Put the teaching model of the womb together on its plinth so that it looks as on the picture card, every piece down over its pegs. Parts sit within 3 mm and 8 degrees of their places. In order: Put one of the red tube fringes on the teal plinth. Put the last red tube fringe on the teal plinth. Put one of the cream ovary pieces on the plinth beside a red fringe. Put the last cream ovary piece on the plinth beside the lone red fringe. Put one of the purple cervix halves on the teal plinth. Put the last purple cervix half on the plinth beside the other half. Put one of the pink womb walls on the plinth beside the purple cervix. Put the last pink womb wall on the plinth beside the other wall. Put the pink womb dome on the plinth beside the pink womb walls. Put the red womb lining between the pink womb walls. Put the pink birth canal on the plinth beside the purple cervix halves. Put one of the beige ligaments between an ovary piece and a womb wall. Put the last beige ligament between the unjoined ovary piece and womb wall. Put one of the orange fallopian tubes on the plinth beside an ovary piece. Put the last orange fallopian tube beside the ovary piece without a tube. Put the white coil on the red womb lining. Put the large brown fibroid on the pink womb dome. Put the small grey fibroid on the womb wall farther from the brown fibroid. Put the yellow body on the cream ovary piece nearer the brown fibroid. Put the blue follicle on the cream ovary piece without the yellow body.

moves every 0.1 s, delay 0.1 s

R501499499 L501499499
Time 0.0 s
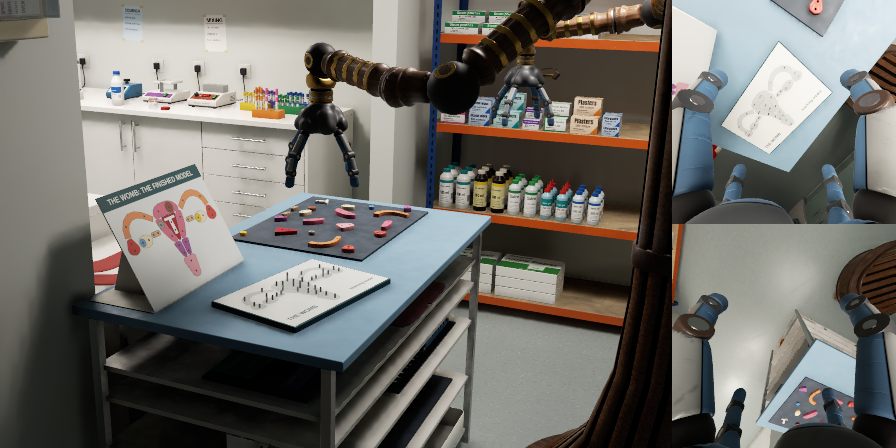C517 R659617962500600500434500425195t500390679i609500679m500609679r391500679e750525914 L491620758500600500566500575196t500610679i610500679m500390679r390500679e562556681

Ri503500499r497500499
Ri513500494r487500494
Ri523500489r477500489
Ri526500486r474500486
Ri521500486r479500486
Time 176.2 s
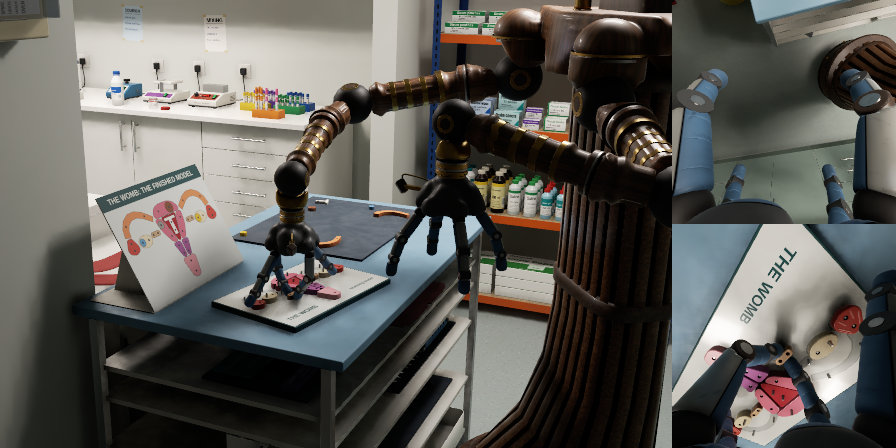C517 R475685722500600500426500567010t500485679i638500664m500514678r360500663e513584815 L555636631500600500484500599196t500610679i610500679m500390679r390500679e647588585

Ri501500499r505500504
Rr506500504
Rt500503498i504500497m500495498
R501494501i503500498r505500503e499494496
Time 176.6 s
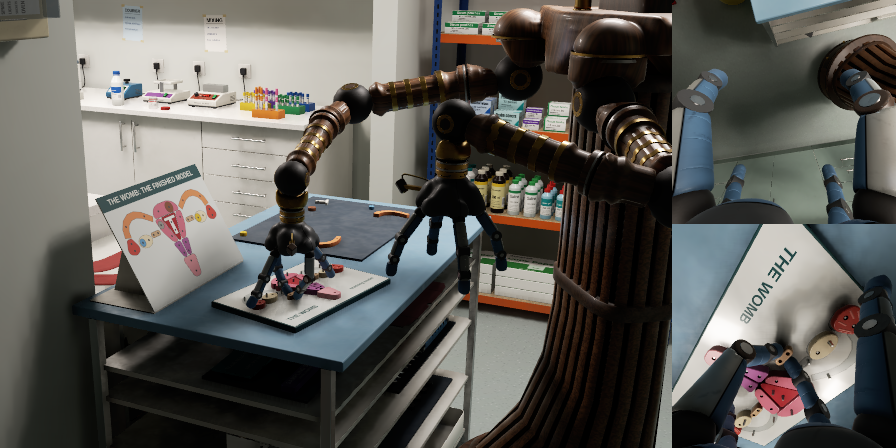C517 R475685722500600500426500567010t500485678i635500667m500514678r366500667e513584815 L555636631500600500484500599196t500610679i610500679m500390679r390500679e647588585

R501488501i501500499r506500504e499492498
R501482501t500503498m501495497r506500504e499492500
R499480502i499500501r505500503
R489483507500499500500i496500502
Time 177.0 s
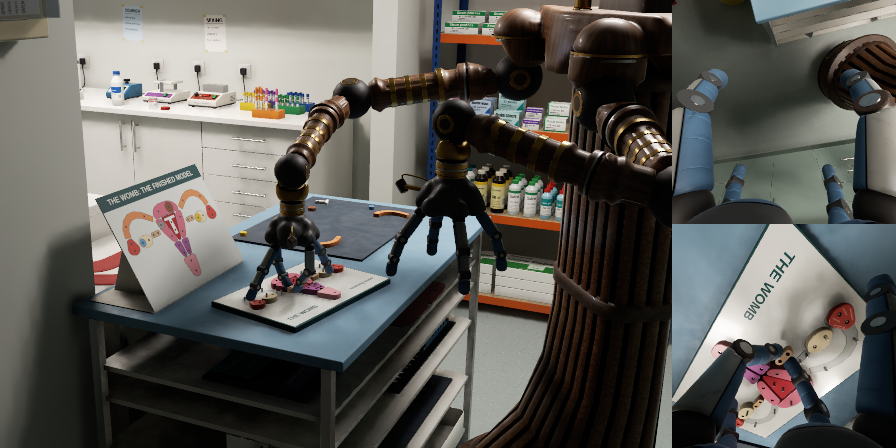C517 R475679722500600500426500567009t500485678i636500666m500514678r372500671e512580816 L556636631500600500484500599196t500610679i610500679m500390679r390500679e647588585

R479490513500498500500
R480501513
R487509509500499500500i494500503m500495498r501500501
R495512505
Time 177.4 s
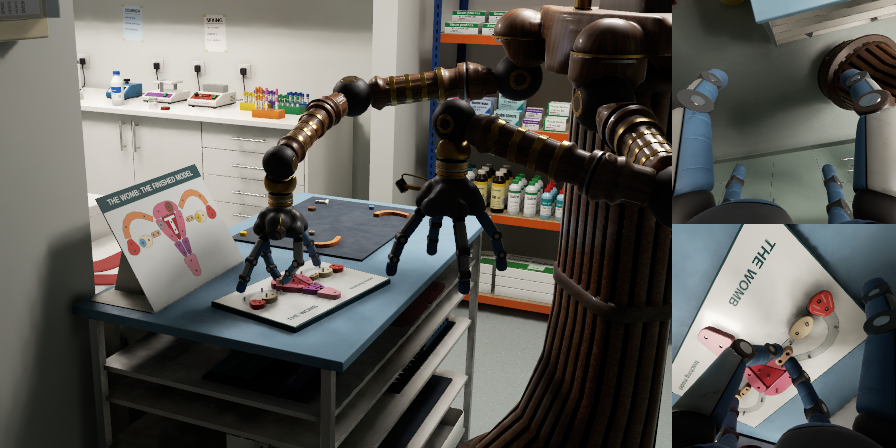C517 R467678727500600500424500566009t500485678i630500669m500514678r374500672e512581817 L555636631500600500484500599196t500610679i610500679m500390679r390500679e647588585

R499510502e501505495
R501505501e500502494
hold
hold
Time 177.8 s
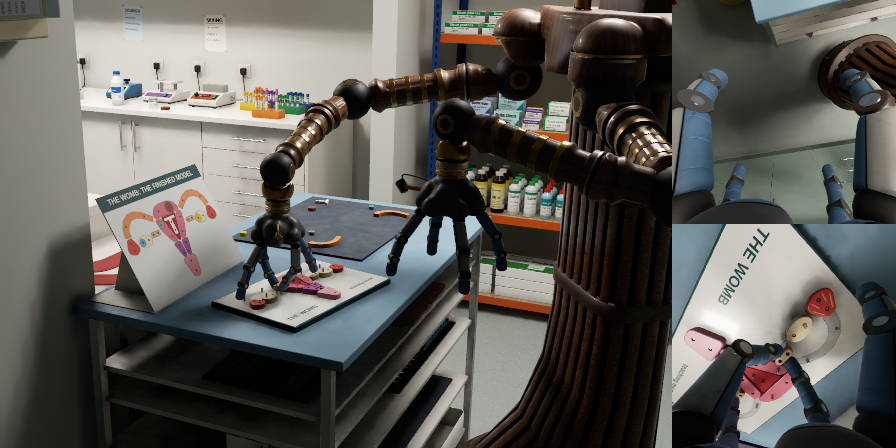C517 R466681727500600500424500565009t500485678i626500671m500514678r374500672e512581817 L556636631500600500484500599196t500610679i610500679m500390679r390500679e647588585

hold
R501500501500498500500
R501501501500497500500
R501503501
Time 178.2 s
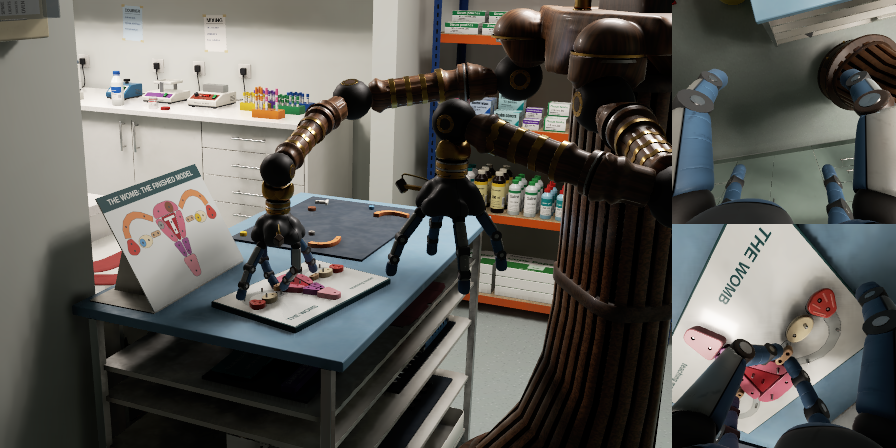C517 R466682727500600500423500564009t500485678i626500671m500514678r374500672e512582816 L555636631500600500484500599196t500610679i610500679m500390679r390500679e647588585

R501504501
R501505501
R501505501
hold
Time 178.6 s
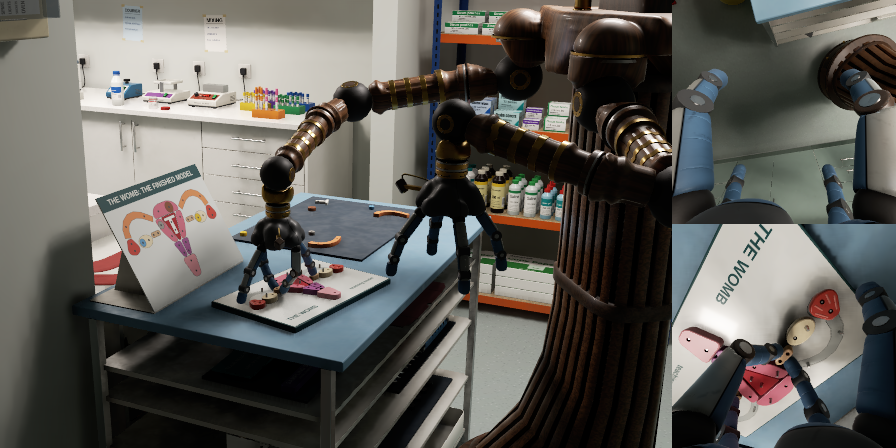C517 R466684727500600501423500563009t500485678i626500671m500514678r374500672e513583816 L555636631500600500484500599196t500610679i610500679m500390679r390500679e647588585

hold
hold
Rt500502499m500497498
Rt500500501m500499500
Rt500499500m500501500
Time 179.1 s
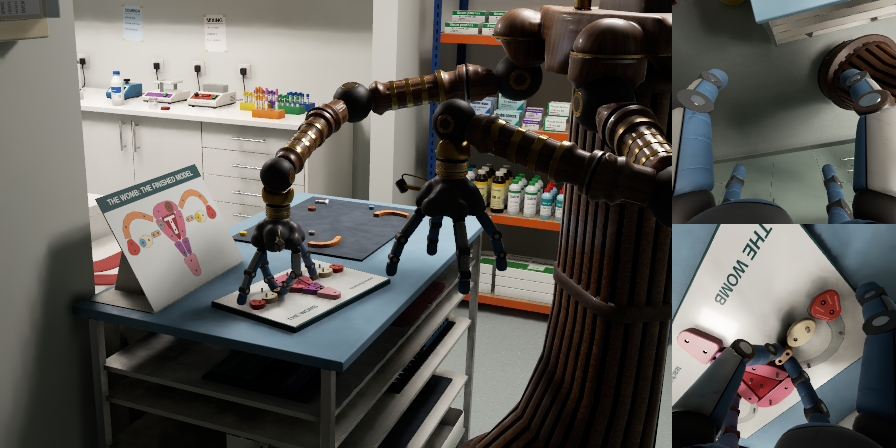C517 R466684727500600500423500563010t500484678i626500671m500514678r374500672e513583816 L556636631500600500484500599196t500610679i610500679m500390679r390500679e647588585

Rt500498499m500502500
Rt500498499m500503499
Rt500498500m500503500
Ri507500496m500504500r493500495
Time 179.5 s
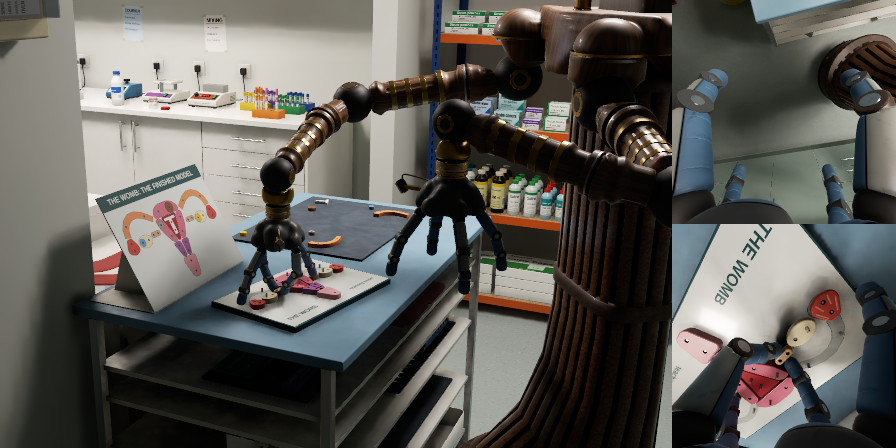C517 R466684727500600500423500563015t500482678i626500671m500516678r374500672e513583816 L555636631500600500484500599196t500610679i610500679m500390679r390500679e647588585

Ri512500493r486500491
Rt500499501i513500492r485500489
Ri511500491m500501501r489500491
Ri507500494
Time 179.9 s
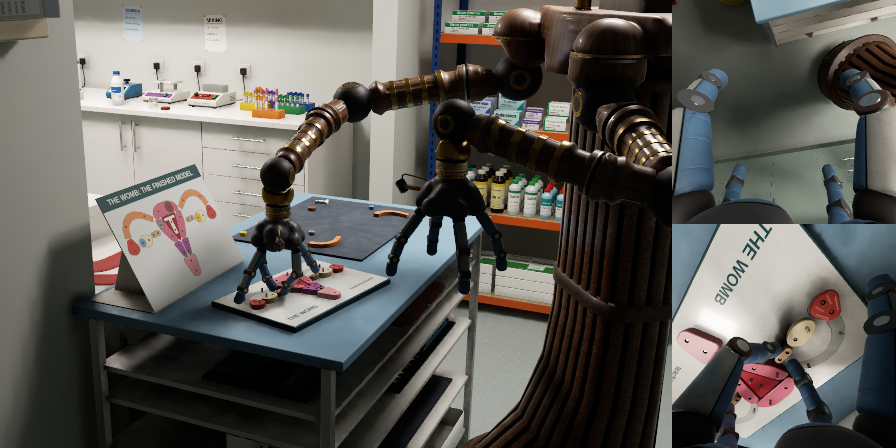C517 R466684727500600500423500563019t500481679i640500663m500519678r360500663e513583816 L555636631500600500484500599196t500610679i610500679m500390679r390500679e647588585

Ri505500496r495500496
Ri505500496
R501496501i504500496
R501489501r496500496
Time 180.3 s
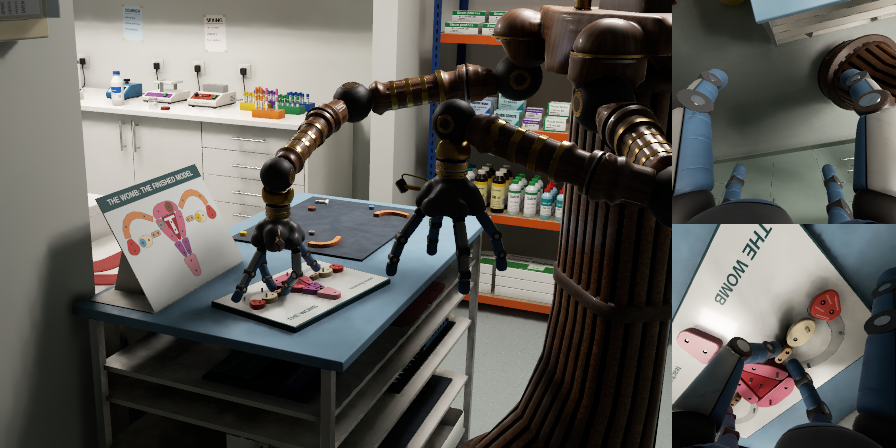C517 R466684727500600501423500563020t500480679i645500659m500520679r358500661e513583816 L555636631500600500484500599196t500610679i610500679m500390679r390500679e647588585

R502482503t500497500i502500498m500502500r497500497
R504477507i503500497r497500497e499487508
R508478519500502500500t500498500r495500496e499485519
R514482536500504500500i505500496e502488538
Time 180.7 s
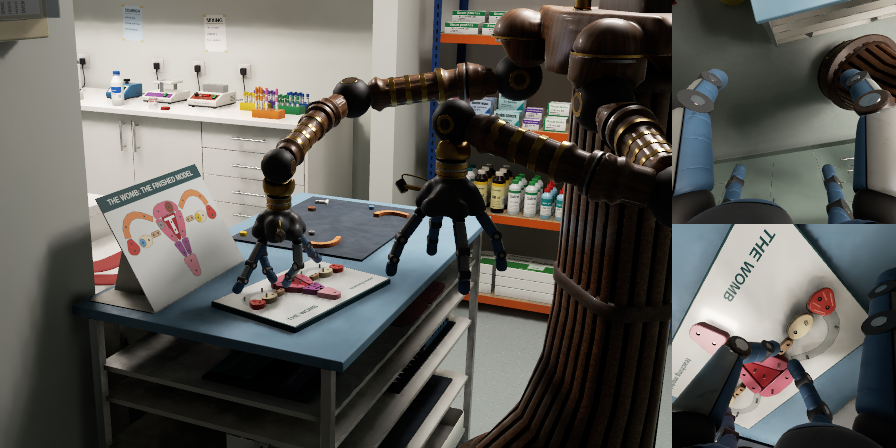C517 R467676729499600500423499564024t500478679i642500661m500521679r357500661e512577822 L555636631500600500484500599196t500610679i610500679m500390679r390500679e647588585

R519489550499505499500r497500497e505491550
R521493556499506499500i503500497e509493554
R524498558500506499500e513495555
R524499558501506499500e516496553
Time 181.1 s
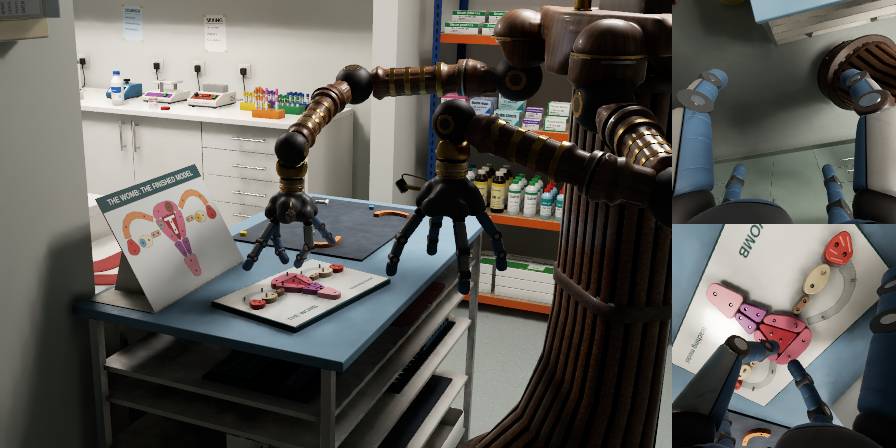C517 R476672750499600499428500570025t500478679i646500658m500522679r354500657e516573847 L555635631500600500484500599196t500610679i610500679m500390679r390500679e647588585

R523500558501506499500e519496552
R523500558500506499500e522495551
R523500559500506499500e525497549
R523499559501506499500e528496548
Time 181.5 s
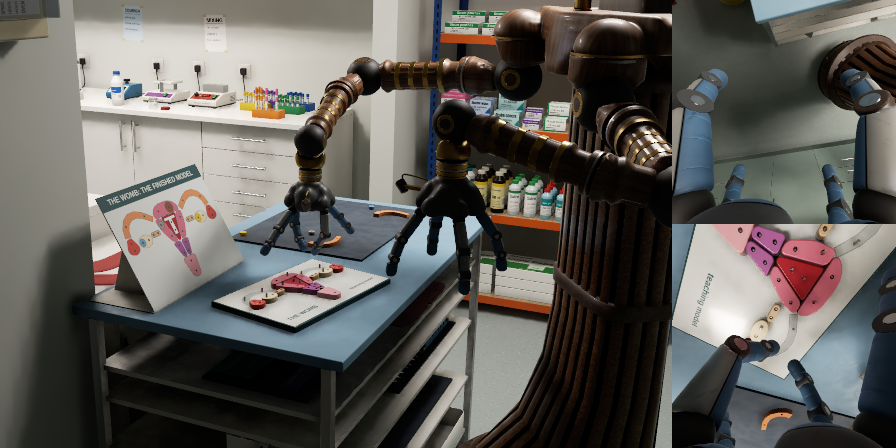C517 R486672775499600499435499576025t500478679i646500658m500522679r354500657e527570871 L556636631500600500484500599196t500610679i610500679m500390679r390500679e647588585

R523500558501507499500e529494544
R523501558500506499500e533492544
R523500558500506499500
R523499558500506499500
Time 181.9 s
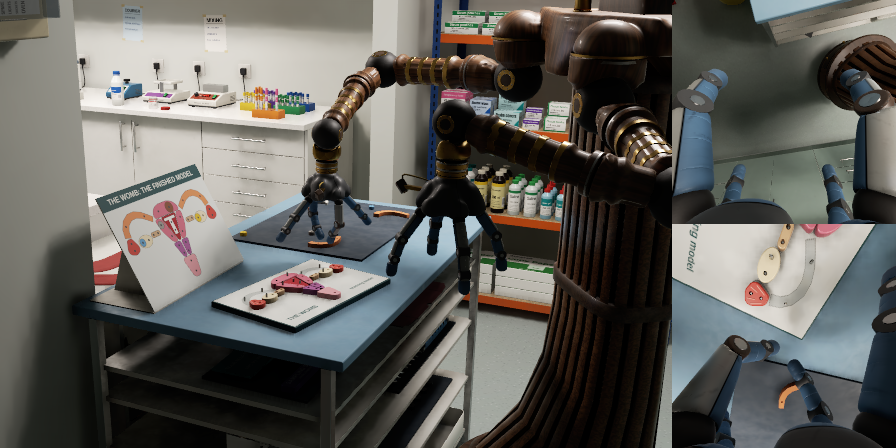C517 R496672801499600500442500582025t500478679i646500658m500522679r354500657e543567892 L555635631500600500484500599196t500610679i610500679m500390679r390500679e647588585

R524500558500506499500e541493538
R524500558501506499500e543489535
R523500557501506499500e544492531
R523500557500506499500e547492529
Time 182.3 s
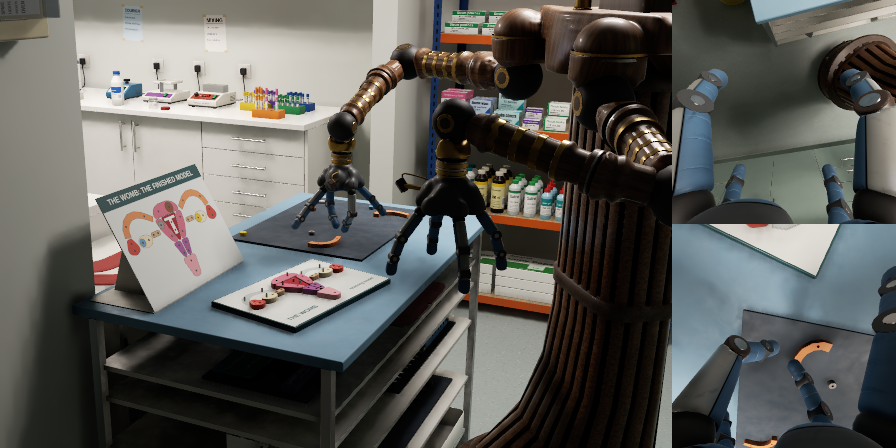C517 R506672826499600500450500587025t500478679i646500658m500522679r354500657e564564909 L556635631500600500484500599196t500610679i610500679m500390679r390500679e647588585

R523499557500506499500e548490526
R523499557501506500500e550489524
R524501557501506500500e550492520
R523499557500506500500e548490515
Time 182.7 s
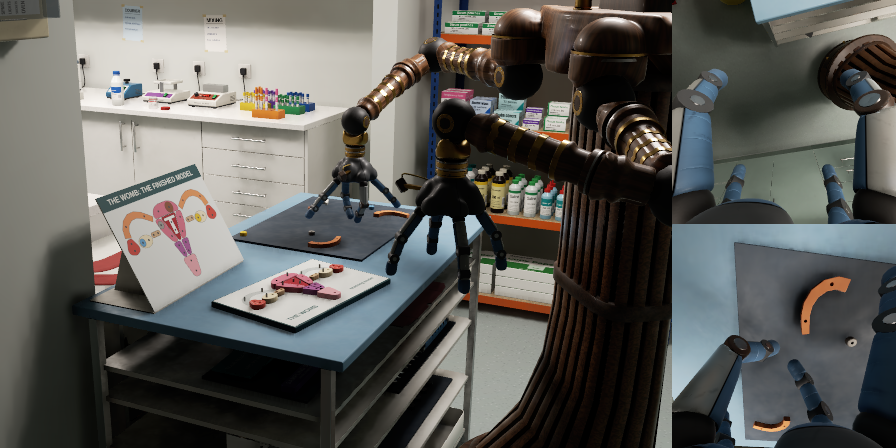C517 R517672851499600500458500591025t500478679i646500658m500522679r354500657e588559920 L555635631500600500484500599196t500610679i610500679m500390679r390500679e647588585

R523499556500506499500e548491513
R523500557500506499500e546491510
R523500557500507500500e545491507
R523499557501507500500e544492505
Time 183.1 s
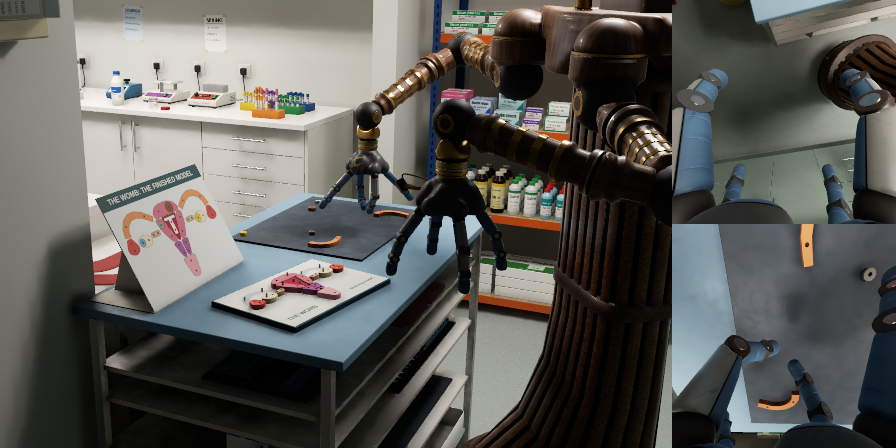C517 R527672877500600499467501594025t500478679i646500658m500522679r354500657e610555925 L555635631500600500484500599196t500610679i610500679m500390679r390500679e647588585

R523500556501506500500e538488502
R523500556501506500500e525476498
R523503554501506500500e523482498
R521505551500505500500e518488498
